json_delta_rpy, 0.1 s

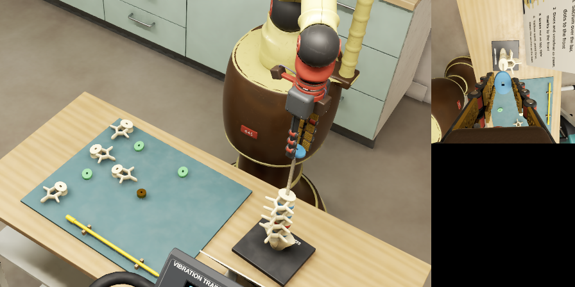R 545 305 400, -1 -1 -100, 100 -7 -1, 32. Base. Camera 1500 678 1417, -60 -37 -72, -57 82 5

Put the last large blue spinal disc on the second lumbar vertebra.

{"arm": {"position": {"x": 0.6, "y": 0.2, "z": -4.3}, "grip": 0.21}}
